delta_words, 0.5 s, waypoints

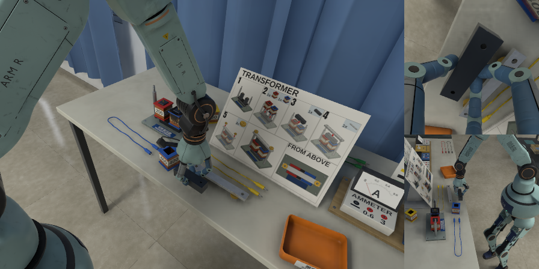R 0 564 492, -1 100 1, 62 0 79, 22, tips 0 -28 147, 8 12 141, -8 12 141. Base. Camera 1423, 3 63 77, 100 -5 0

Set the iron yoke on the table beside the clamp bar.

R right 9 down 38 near 5 ccw 1 close 15t500523489i495485493m505485493 B500500500
